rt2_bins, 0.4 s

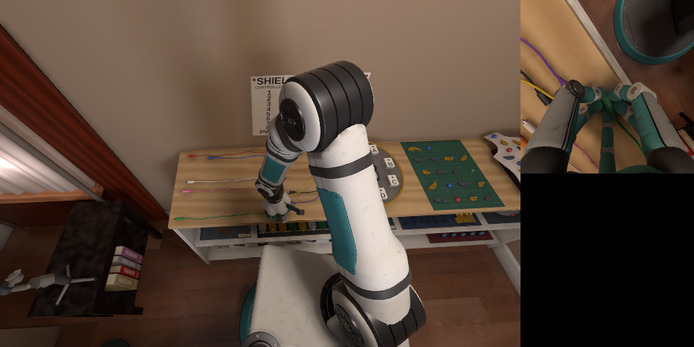R 369 179 16, 5 -20 -98, -22 95 -21, 18, tips 0 -18 144, 15 -5 144, 10 14 144, -9 14 145, -15 -5 144. Base. Camera 10 200 864, 53 9 -85, 16 -99 0

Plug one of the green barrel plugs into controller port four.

0 128 128 128 128 128 128 250 128 128 128 127 128 128 128 127 128 128 127 128 129 128 128 128 128 128
